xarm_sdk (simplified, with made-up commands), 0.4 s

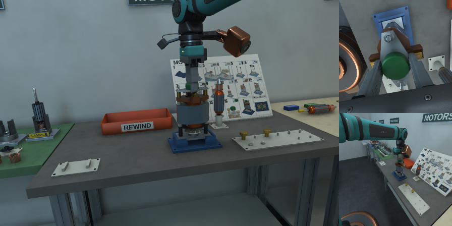R 690 1 195, 0 0 -100, 95 -32 0, 43. Base. Camera 110 379 313, 86 -43 -28, -47 -88 -6
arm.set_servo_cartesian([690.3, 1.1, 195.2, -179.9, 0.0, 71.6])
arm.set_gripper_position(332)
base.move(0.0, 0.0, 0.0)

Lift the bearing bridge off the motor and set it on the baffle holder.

arm.set_servo_cartesian([690.2, 1.2, 202.9, -179.9, 0.0, 71.5])
arm.set_gripper_position(255)
base.move(-0.1, -0.2, 0.0)
